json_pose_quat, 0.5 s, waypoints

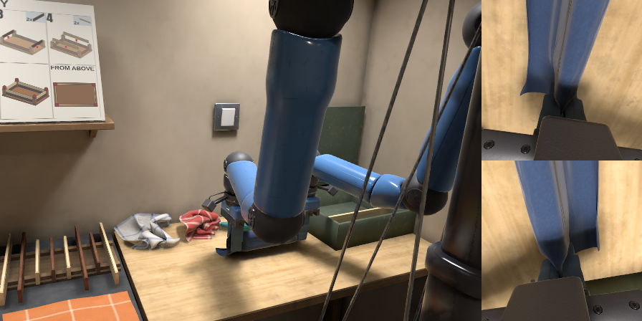R 455 -92 44, 0 0 -100, 100 -1 0, 8. L 459 118 43, 0 0 -100, -100 2 0, 9. Base. Camera -424 577 549, 85 -45 -26, -45 -89 5
{"right": {"position": [0.455, -0.092, 0.044], "rotation": [0.001, -0.712, -0.702, -0.001], "gripper": 0.008}, "left": {"position": [0.459, 0.118, 0.043], "rotation": [0.000, 0.701, -0.713, 0.000], "gripper": 0.009}, "base": [0.000, 0.000, 0.000]}

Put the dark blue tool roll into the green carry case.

{"right": {"position": [0.394, -0.129, 0.114], "rotation": [-0.040, -0.707, -0.706, -0.019], "gripper": 0.005}, "left": {"position": [0.394, 0.082, 0.114], "rotation": [-0.021, 0.704, -0.709, 0.043], "gripper": 0.006}}
